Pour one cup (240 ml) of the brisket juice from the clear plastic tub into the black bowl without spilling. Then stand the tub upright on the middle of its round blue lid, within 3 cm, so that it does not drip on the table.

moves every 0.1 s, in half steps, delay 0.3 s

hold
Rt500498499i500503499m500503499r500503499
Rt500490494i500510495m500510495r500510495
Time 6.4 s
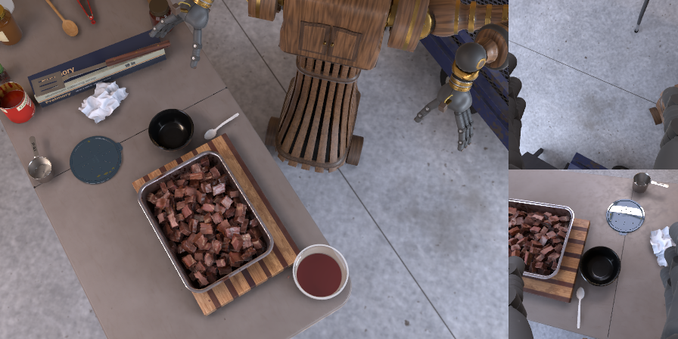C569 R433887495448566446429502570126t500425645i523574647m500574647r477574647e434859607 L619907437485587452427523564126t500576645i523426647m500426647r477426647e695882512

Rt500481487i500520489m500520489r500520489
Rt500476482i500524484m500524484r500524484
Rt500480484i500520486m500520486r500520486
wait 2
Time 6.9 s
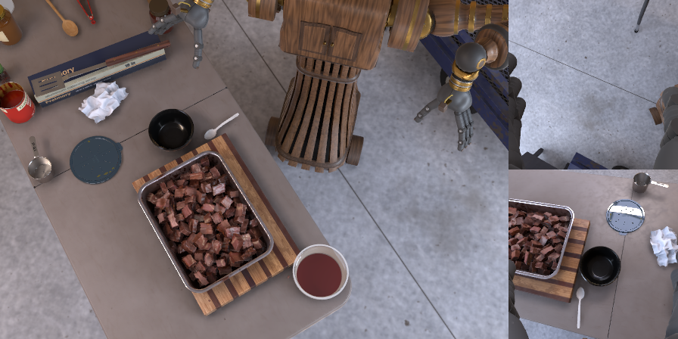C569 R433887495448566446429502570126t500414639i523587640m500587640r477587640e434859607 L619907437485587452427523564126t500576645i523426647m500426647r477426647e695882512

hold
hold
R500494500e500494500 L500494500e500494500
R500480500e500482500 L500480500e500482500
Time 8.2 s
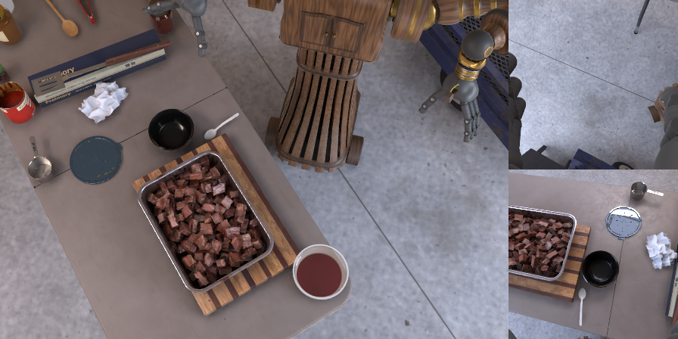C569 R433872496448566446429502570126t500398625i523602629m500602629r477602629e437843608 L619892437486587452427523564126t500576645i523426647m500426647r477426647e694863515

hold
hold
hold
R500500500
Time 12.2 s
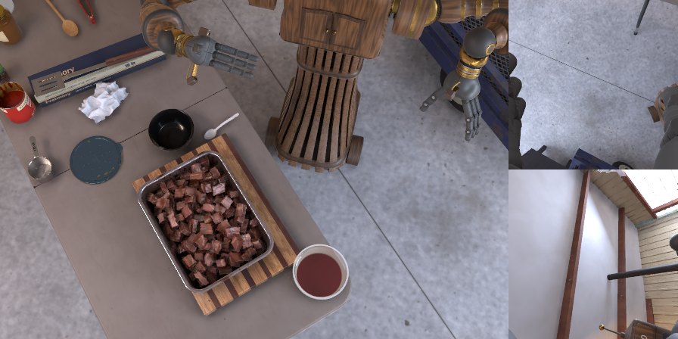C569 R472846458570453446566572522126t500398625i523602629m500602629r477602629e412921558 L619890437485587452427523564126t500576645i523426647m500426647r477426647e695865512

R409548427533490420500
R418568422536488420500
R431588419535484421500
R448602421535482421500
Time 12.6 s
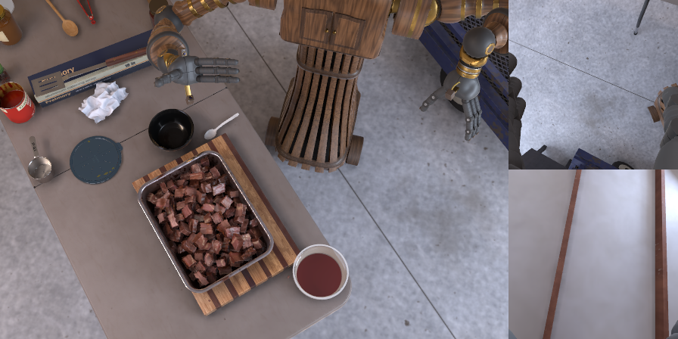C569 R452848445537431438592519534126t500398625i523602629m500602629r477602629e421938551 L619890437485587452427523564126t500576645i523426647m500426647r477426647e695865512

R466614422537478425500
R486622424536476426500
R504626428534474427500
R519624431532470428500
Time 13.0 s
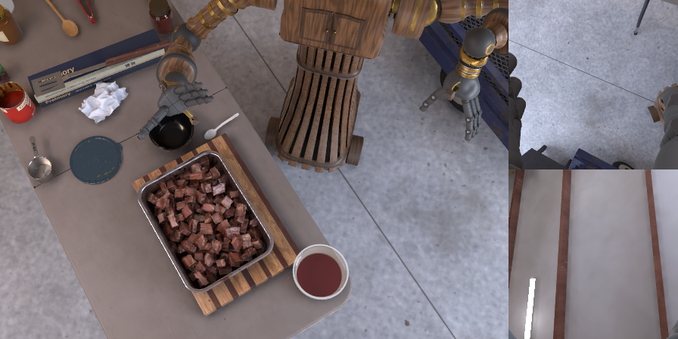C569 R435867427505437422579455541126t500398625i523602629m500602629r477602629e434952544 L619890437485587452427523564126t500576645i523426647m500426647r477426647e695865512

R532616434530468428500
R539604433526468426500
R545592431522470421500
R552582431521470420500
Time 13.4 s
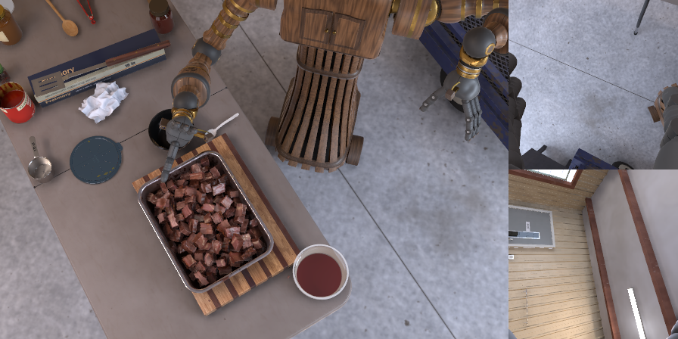C569 R435895411493460408531412536126t500398625i523602629m500602629r477602629e450962537 L619890437485587452427523564126t500576645i523426647m500426647r477426647e695865512

R562572430519472421500
R571564431519472421500
R580556434519472424500
R590550439520472428500
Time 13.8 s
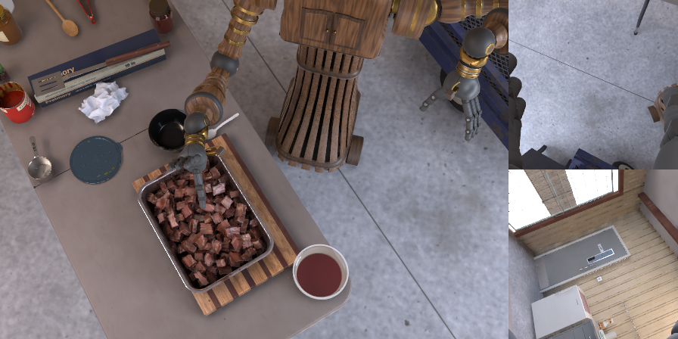C569 R445917395498479402468407520126t500398625i523602629m500602629r477602629e465966527 L619890437485587452427523564126t500576645i523426647m500426647r477426647e695865512

R598544443522472434500
R604542448525472444500
R606542454526472459500
R600540462527472473500
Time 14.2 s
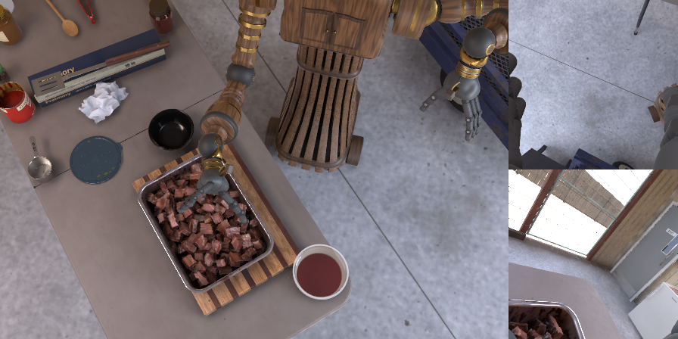C569 R463930380511490401420440497126t500398625i523602629m500602629r477602629e478964516 L619890437485587452427523564126t500576645i523426647m500426647r477426647e695865512

R590536469527474486500
R582536478526474494500
R576536486524476499500
R569532491522478503500
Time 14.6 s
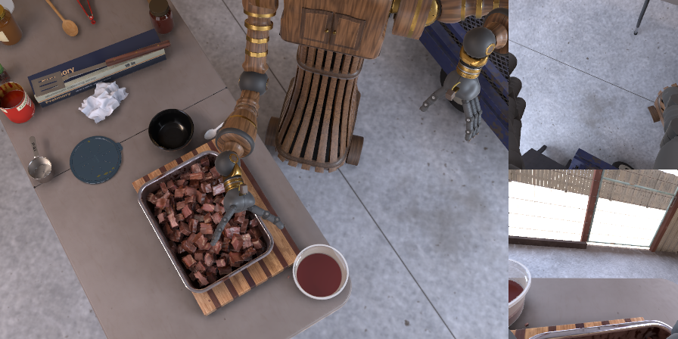C569 R486940370530502405408473471126t500398625i523602629m500602629r477602629e488959506 L619890437485587452427523564126t500576645i523426647m500426647r477426647e695865512

R563528496519478505500
R556524499517480505500
R550522501515482503500
R542518505515484503500
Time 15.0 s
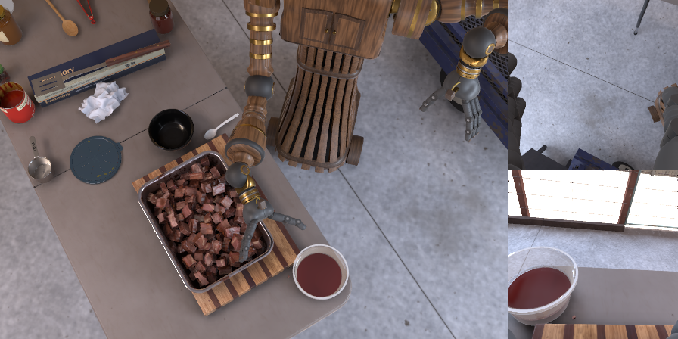C569 R504948366546518413415483451126t500398625i523602629m500602629r477602629e493954499 L619890437485587452427523564126t500576645i523426647m500426647r477426647e695865512

R538516506514486504500
R533510507511488504500
R526510507510490503500
R519508505507492502500
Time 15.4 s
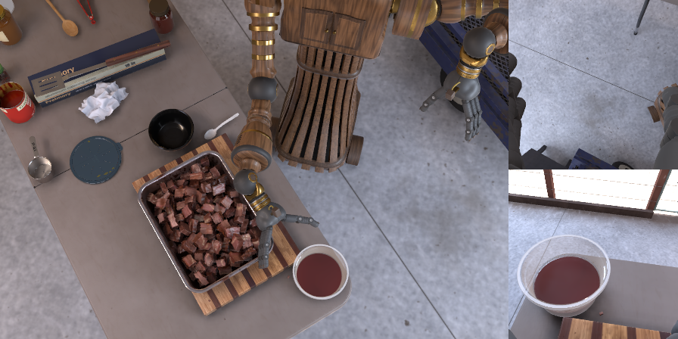C569 R516954366558531425424488436126t500398625i523602629m500602629r477602629e496948493 L619890437485587452427523564126t500576645i523426647m500426647r477426647e695865512

R512504503506494501500
R507500502
R504500502
hold
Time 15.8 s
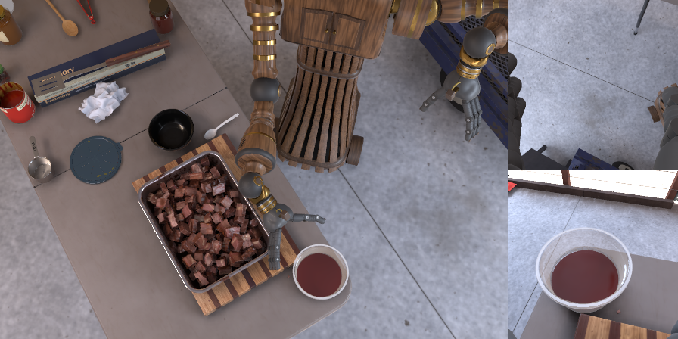C569 R521956367562536431428490431126t500398625i523602629m500602629r477602629e497947492 L619890437485587452427523564126t500576645i523426647m500426647r477426647e695865512

hold
R503510500500502500500t500502502i500498501m500498501r500498501
R506524498i500499500m500499500r500499500
R511544494497506500500t500507505i500497502m500497502r500497502
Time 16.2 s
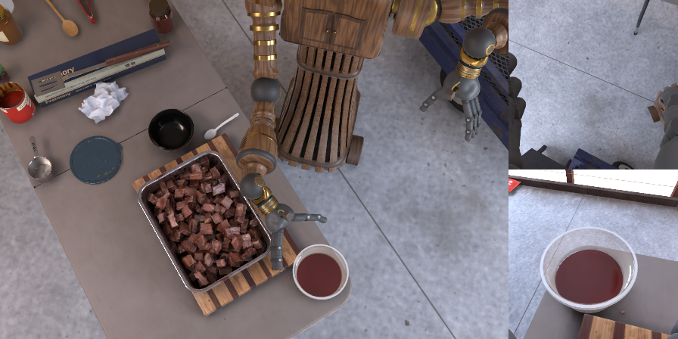C569 R522956368563537432429491430126t500398625i523602629m500602629r477602629e497946491 L619890437485587452427523564126t500576645i523426647m500426647r477426647e695865512

R515560490494510499500t500502501i500499500m500499500r500499500
R518570491497510500500t500507505i500496503m500496503r500496503
R517570492497510500500t500498499i500499500m500499500r500499500
R517568492497510500500t500499500i500499500m500499500r500499500
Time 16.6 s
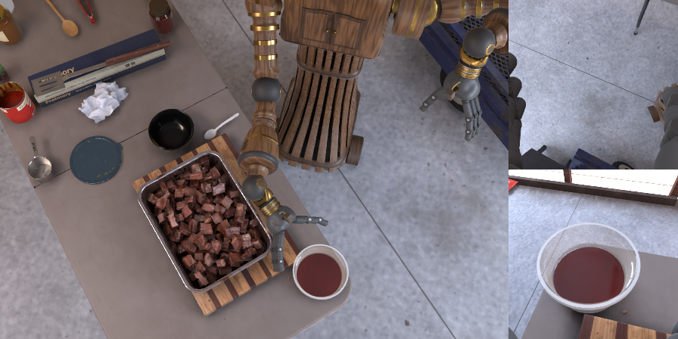C569 R524964366561536429427491432126t500401628i523600630m500600630r477600630e499948493 L619890437485587452427523564126t500576645i523426647m500426647r477426647e695865512

R515562490497510500500i500501500m500501500r500501500
R513552490499508498500
R511546491500506500500i500501499m500501499r500501499
R508536491
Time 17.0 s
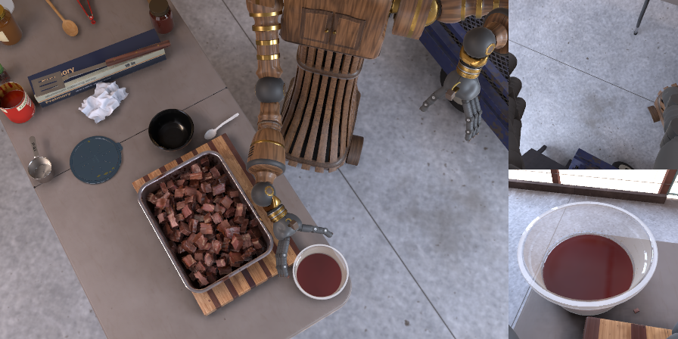C569 R527977365556535425423490437126t500402629i523597632m500597632r477597632e501948493 L619890437485587452427523564126t500576645i523426647m500426647r477426647e695865512

R505526493500504500500
R502518496
R503510500
R501502502
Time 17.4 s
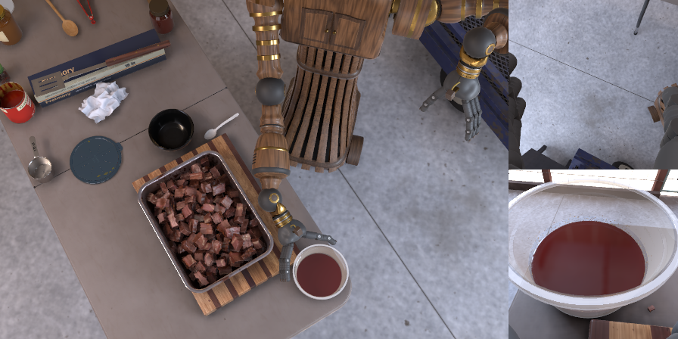C569 R530988362553534422420489441126t500401628i523598632m500598632r477598632e501944490 L619890437485587452427523564126t500576645i523426647m500426647r477426647e695865512

hold
R502498499
hold
hold
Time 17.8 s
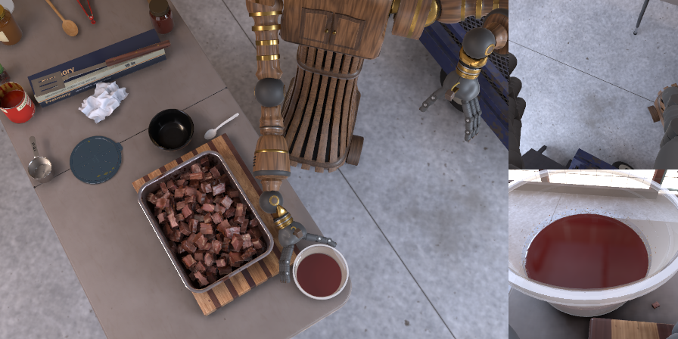C569 R530991362552534421419490442126t500401628i523596632m500596632r477596632e500942489 L619890437485587452427523564126t500576645i523426647m500426647r477426647e695865512

Rt500504504i500495503m500495503r500495503
Rt500505504i500494503m500494503r500494503
R500498503t500506504i500495503m500495503r500495503
R498500501t500506505i500495504m500495504r500495504
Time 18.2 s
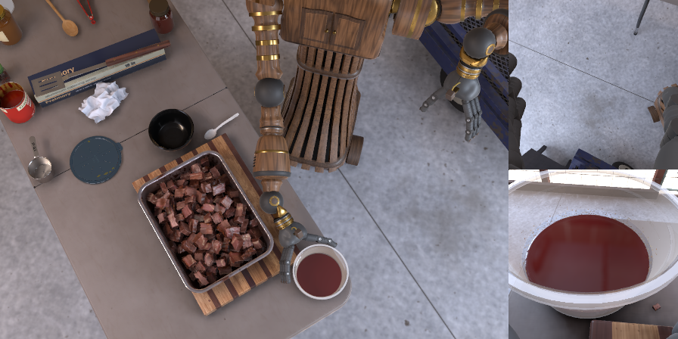C569 R530991361552534422419490442126t500401628i523596632m500596632r477596632e500941488 L619890437485587452427523564126t500576645i523426647m500426647r477426647e695866511

Ri500495504m500495504r500495504
Ri500495504m500495504r500495504
Rt500506504i500494504m500494504r500494504
Rt500507505i500494504m500494504r500494504
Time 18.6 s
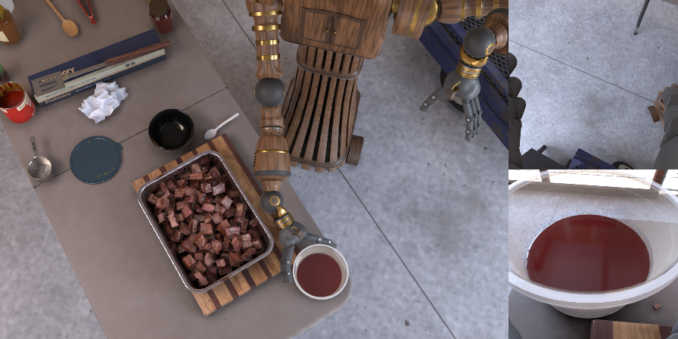C569 R531991362552534422419490442126t500407633i523591636m500591636r477591636e500942488 L619890437485587452427523564126t500576645i523426647m500426647r477426647e695865512

Ri500499501m500494504r500494504
Rt500505503m500495503r500495503
Rt500506503m500495503r500495503
Rt500505503m500495503r500495503
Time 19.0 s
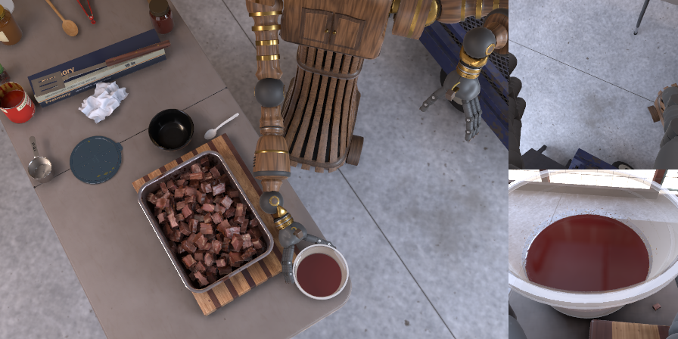C569 R530990362552534422419490442126t500413638i523585640m500583641r477583641e500941488 L619890437485587452427523564126t500576645i523426647m500426647r477426647e695865511

Rm500495503r500495503
R498498501m500495503r500495503
Rt500503502m500494501r500494501
Rt500504503m500494501r500494501
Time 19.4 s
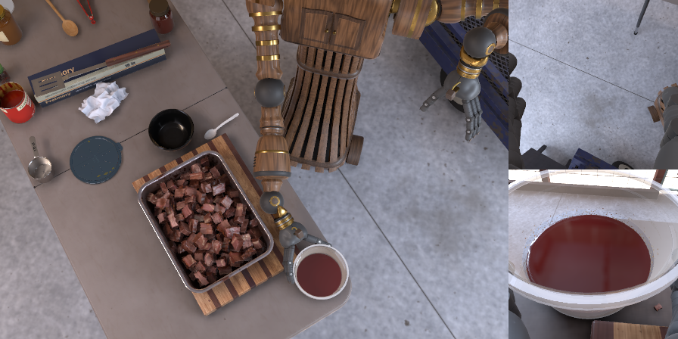C569 R531991362552534422419490442126t500418641i523587639m500578645r477578645e500941488 L620890437485587452427523564126t500576645i523426647m500426647r477426647e695865512

R498498501m500495500r500495500
Rt500499499r500495500
Rm500501500r500496500
Rr500496500
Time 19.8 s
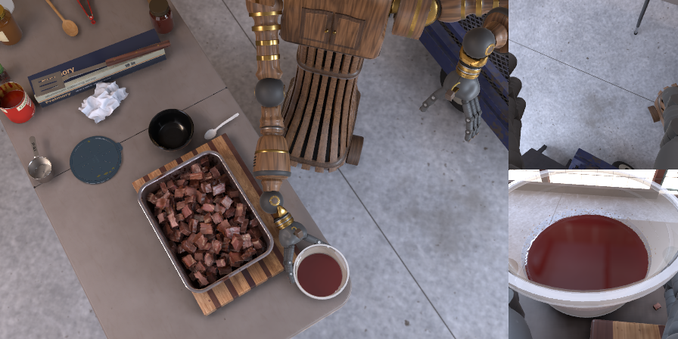C569 R530990362552534422419490442126t500420642i523586640m500572647r477571647e500942488 L619890437486587452427523564126t500576645i523426647m500426647r477426647e694862513

R503500500m500500501r500496500
Rr500496500
Rm500499500r500496500
R500498500m500499500r500496500
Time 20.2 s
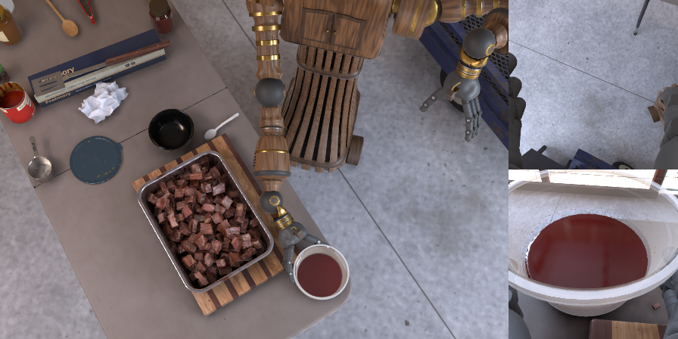C569 R530990362552534422419490442126t500419642i523586640m500572646r477566647e500942488 L619890437485587452427523564126t500576645i523426647m500426647r477426647e694863513

Rm500501500r500496500
R498498501m500501500r500496500
R503500500t500505503i500497502m500499500r500501500
Rt500516507i500491504m500492502r500495501
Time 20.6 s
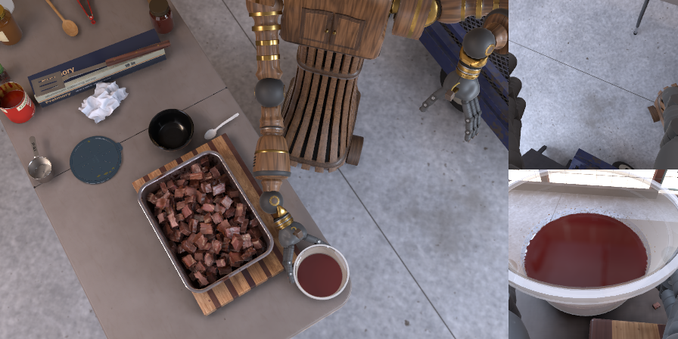C569 R530991362552534421419490442126t500419642i523586640m500571647r477561647e500942488 L619890437485587452427523565126t500576645i523426647m500426647r477426647e695865512

Rt500529509i500485506m500485503r500488501
Rt500537509i500481507m500481504r500480501
Ri500484506m500482504r500481501
Rt500532504i500485506m500477502r500481500
